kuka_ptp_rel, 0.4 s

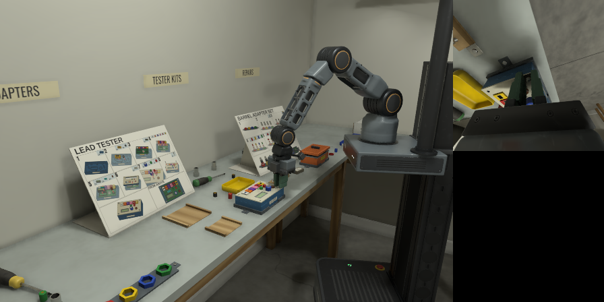R joints -31 51 98 0 31 -19, 464 245 61, 0 0 -100, -78 63 0, 13. Torso joints 584. Base. Camera 479 1469 540, 15 -95 -28, -99 -16 -1

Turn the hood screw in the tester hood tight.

PTP_REL {A1 0.06, A2 0.02, A3 -0.03, A4 0.37, A5 -0.01, A6 -50.30}
